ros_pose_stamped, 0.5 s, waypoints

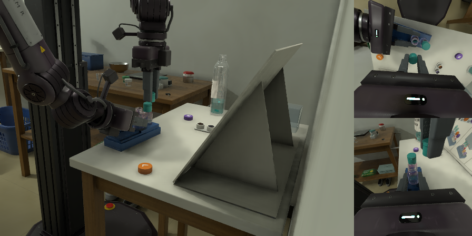R 261 -46 47, 5 93 -37, 100 -5 0, 26. L 296 -41 122, 0 0 -100, -15 99 0, 22. Base. Camera 691 -599 289, -47 83 -31, 86 51 5
right_pose: {position: {x: 0.2605, y: -0.0456, z: 0.0468}, orientation: {x: -0.599, y: -0.569, z: -0.408, w: 0.387}}
right_gripper: {position: 0.0261}
left_pose: {position: {x: 0.2960, y: -0.0408, z: 0.1222}, orientation: {x: -0.076, y: 0.997, z: 0.000, w: 0.001}}
left_gripper: {position: 0.0219}
base: {forward: 0.0000, left: 0.0000, turn_left: 0.000}

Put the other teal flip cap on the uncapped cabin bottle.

right_pose: {position: {x: 0.2603, y: -0.0457, z: 0.0462}, orientation: {x: -0.600, y: -0.570, z: -0.407, w: 0.387}}
right_gripper: {position: 0.0003}
left_pose: {position: {x: 0.2745, y: -0.0214, z: 0.1355}, orientation: {x: -0.532, y: 0.847, z: 0.000, w: 0.000}}
left_gripper: {position: 0.0002}
base: {forward: -0.0001, left: 0.0000, turn_left: 0.000}
